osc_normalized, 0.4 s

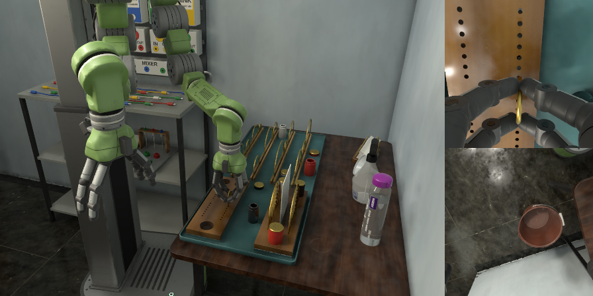R 202 -536 275, 0 0 -100, 48 88 0, 126, tips 18 -74 147, 18 74 147, -18 74 147, -18 -74 147. L 378 -196 63, 0 0 -100, 99 -17 0, 0, tips 19 8 146, 18 -7 146, -18 -6 146, -18 6 146. Base. Camera 511 -1138 698, -14 88 -45, 99 16 -1

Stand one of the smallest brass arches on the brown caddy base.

[0.000, 0.000, 0.000, 0.000, 0.000, 0.000, -1.00, 0.000, 0.000, 0.000, 0.000, 0.000, 0.000, 0.000, 0.000, 0.000, 0.000, 0.000, 0.000, -0.005, 0.007, 0.000, 0.000, 0.000, 0.000, 1.00, 0.000, 0.000, 0.000, 0.000, 0.000, 0.000, 0.000, 0.000, 0.000, 0.000, 0.000, 0.000, 0.000, 0.000, 0.000]
